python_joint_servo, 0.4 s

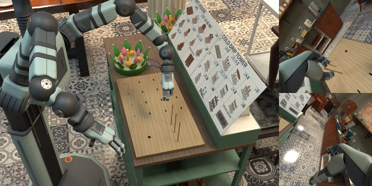R joints 155 -19 -61 119 -61 -15 -7, 444 -331 438, 0 0 -100, 100 0 0, 81, tips 13 -10 103, 18 89 104, 3 90 105, -11 90 102. L joints 120 14 -6 85 -40 -26 -67, 540 191 191, 0 0 -100, -30 95 0, 24, tips 12 -21 105, 20 -58 106, 5 -58 105, -8 -34 55. Torso joints 792. Base. Camera 695 -876 1214, -19 71 -68, 97 24 -2
right.servo_j([2.708, -0.325, -1.072, 2.073, -1.066, -0.255, -0.124])
right.gripper.move(0.081)
right.move_thumb(0.013, -0.010, 0.103)
right.move_index(0.018, 0.089, 0.104)
right.move_middle(0.003, 0.090, 0.105)
right.move_ring(-0.011, 0.090, 0.102)
left.servo_j([2.091, 0.250, -0.105, 1.475, -0.691, -0.457, -1.172])
left.gripper.move(0.024)
left.move_thumb(0.012, -0.021, 0.105)
left.move_index(0.020, -0.058, 0.106)
left.move_middle(0.005, -0.058, 0.105)
left.move_ring(-0.008, -0.034, 0.055)
torso.move(0.792)
base.move(0.000, 0.000, 0.000)

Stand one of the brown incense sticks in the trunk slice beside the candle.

left.servo_j([1.968, 0.117, 0.072, 1.204, -0.579, -0.483, -0.944])
